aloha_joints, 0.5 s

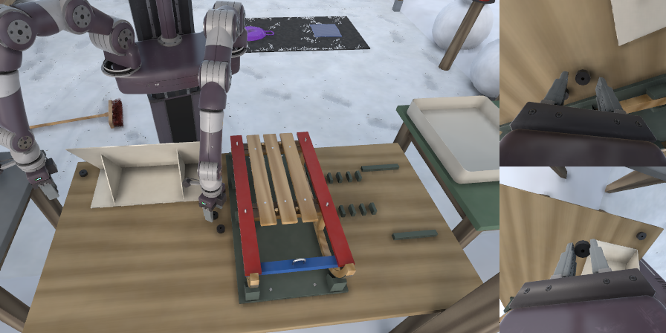R joints 50 47 22 93 -1 18 -148, 316 -492 180, 0 0 -100, -99 -16 0, 29. L joints -27 75 33 41 0 30 69, 472 -20 36, 0 0 -100, -66 75 0, 53. Torso joints 857. Base. Camera 1109 -171 994, -61 27 -74, 37 93 3
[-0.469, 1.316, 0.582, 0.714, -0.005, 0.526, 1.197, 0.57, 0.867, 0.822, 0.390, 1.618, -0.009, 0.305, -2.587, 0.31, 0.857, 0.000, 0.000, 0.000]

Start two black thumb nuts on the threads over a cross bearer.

[-0.465, 1.410, 0.537, 0.655, 0.008, 0.542, 1.176, 0.03, 0.867, 0.823, 0.390, 1.617, -0.010, 0.306, -2.585, 0.20, 0.857, 0.000, 0.000, 0.000]
